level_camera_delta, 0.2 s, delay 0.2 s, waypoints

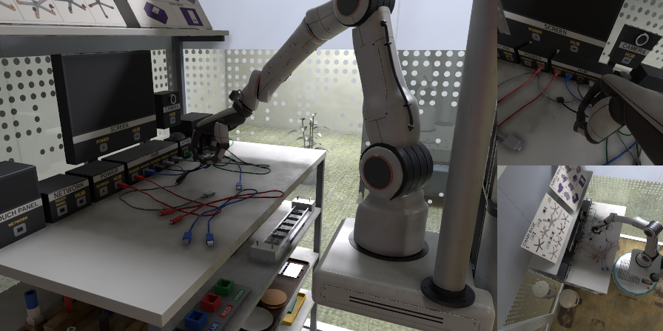R -133 372 1191, -18 94 -29, -85 0 52, 0, tips 25 63 154, 26 80 156, 9 64 89, -14 61 79, -31 60 72. Base. Camera 415, 0 30 95, 100 1 0

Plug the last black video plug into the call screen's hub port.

R509527503500500500500t502508495i501490495m500500500r500500500l501500500 B501500500
